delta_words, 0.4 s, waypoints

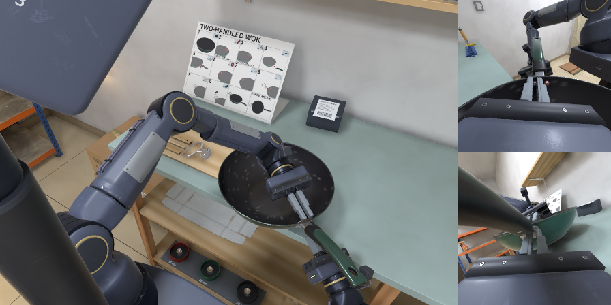R 203 681 468, -35 -27 90, 87 26 42, 7. L 194 657 493, 36 22 -90, -93 15 -34, 8. Base. Camera 746, 0 67 74, 100 0 0

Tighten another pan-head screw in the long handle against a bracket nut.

R left 1 up 1 away 1 tipnear 1 ccw 2 tipleft 4 close 3 L down 1 near 1 tipaway 0 close 8 B500500500
